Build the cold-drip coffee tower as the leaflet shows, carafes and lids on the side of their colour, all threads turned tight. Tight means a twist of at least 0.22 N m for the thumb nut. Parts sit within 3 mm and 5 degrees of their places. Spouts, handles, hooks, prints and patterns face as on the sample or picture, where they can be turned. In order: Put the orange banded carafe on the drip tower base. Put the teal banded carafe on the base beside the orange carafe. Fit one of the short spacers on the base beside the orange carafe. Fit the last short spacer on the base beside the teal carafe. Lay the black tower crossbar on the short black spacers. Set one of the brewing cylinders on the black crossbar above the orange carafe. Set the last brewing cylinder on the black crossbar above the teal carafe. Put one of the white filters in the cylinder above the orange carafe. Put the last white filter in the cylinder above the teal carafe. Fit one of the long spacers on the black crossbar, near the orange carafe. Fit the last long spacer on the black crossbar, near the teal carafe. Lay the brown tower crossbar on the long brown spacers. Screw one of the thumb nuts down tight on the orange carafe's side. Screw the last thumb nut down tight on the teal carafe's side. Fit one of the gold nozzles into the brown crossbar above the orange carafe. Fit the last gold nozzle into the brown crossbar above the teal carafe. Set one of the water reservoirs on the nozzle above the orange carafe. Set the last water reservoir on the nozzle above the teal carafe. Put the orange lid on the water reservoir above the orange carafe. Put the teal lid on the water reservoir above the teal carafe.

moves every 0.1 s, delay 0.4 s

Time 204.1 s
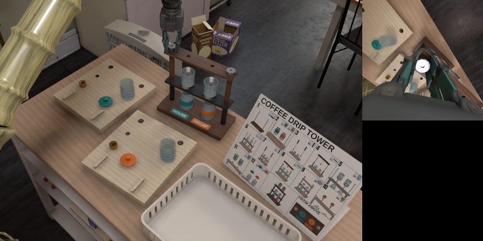C548 R495729555500600500598500479028e441612465

hold
R500500499
hold
R500499500500498500518
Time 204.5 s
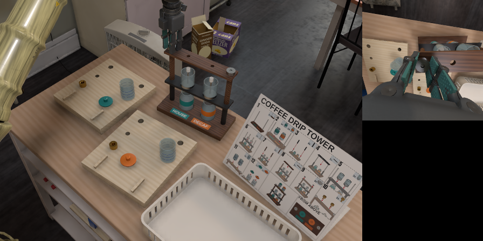C548 R495729555500600500572500431028e434612469

hold
hold
R499499500
hold
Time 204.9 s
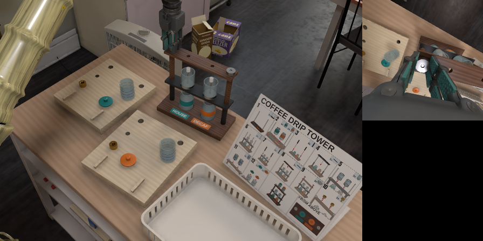C548 R495729555500600500585500448027e437612467

R499496500
R499492499
R498484498
R495479493
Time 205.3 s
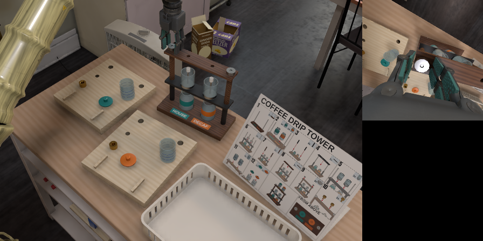C548 R495729555500600500586500449046e437612467

R485482479
R475492466500500500505
R468507457
R465520454500501500500
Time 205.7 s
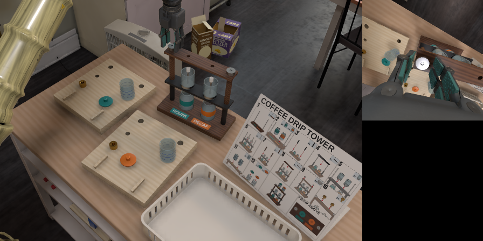C548 R495726554500600500586500449046e437610466

R465530455
R466536457499501500500
R467539459499501501500
R467541461499501501500
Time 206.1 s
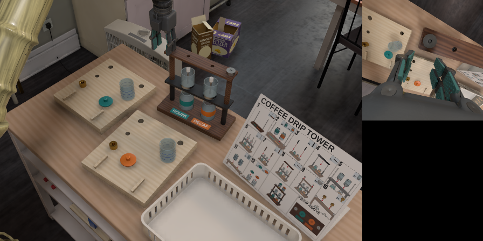C548 R485723541500600501586500449051e431597458

R467543462
R468544463499501500500
R468544463
R468544464500501500500
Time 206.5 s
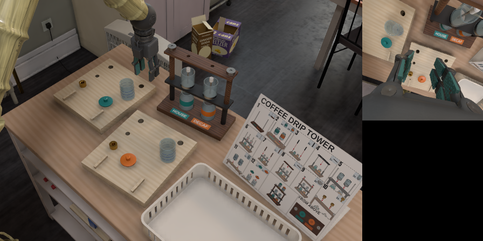C548 R471738522500600501585500447051e427591454

R468545464
R471543466500501500500
R474541470
R479537476
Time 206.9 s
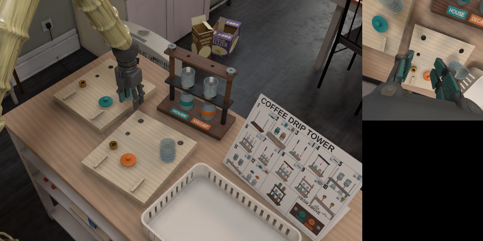C548 R457757505500600500584500446051e426594457

R486529484
R493521491
R497512497
R499505499
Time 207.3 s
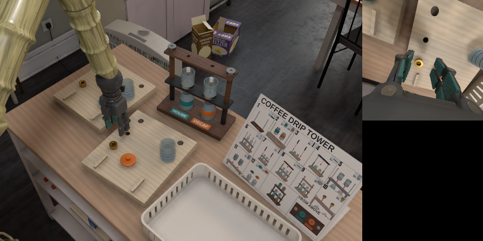C548 R445776490501600500583500445051e428602465

R499501500
R499500500
hold
hold
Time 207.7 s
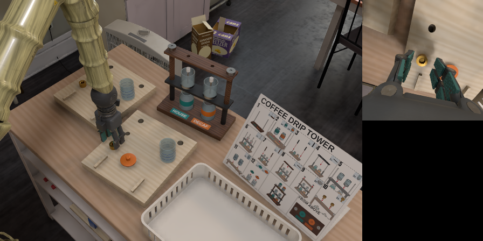C548 R441786485500600500583500445051e431610469

hold
R500500500
R500504500
R499509500
R499514500500501501500
R500516500
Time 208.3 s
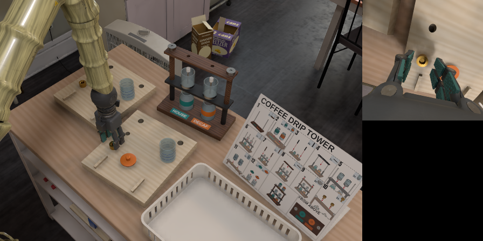C548 R441787485500600500583500445051e431610470

R500513500500500500500
R500506500500500500468
R499501500
hold
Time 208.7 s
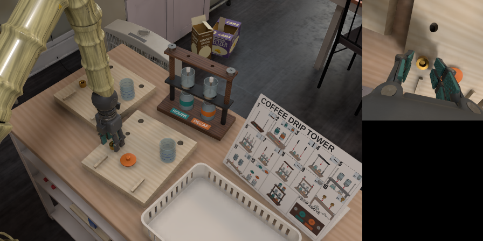C548 R441791486500600500583500444051e433614471

hold
hold
hold
hold
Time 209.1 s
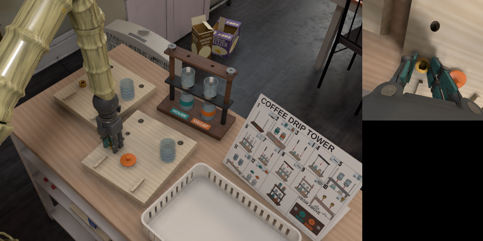C548 R441794486499600500583500444028e434617473

R500497500
R500494500
R499487500
R499480500
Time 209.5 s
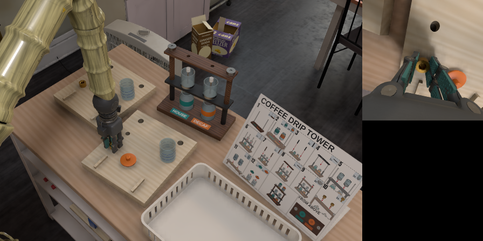C548 R441794486499600500583500444027e434617473

R500472500
R502468501
R512464506
R523462511
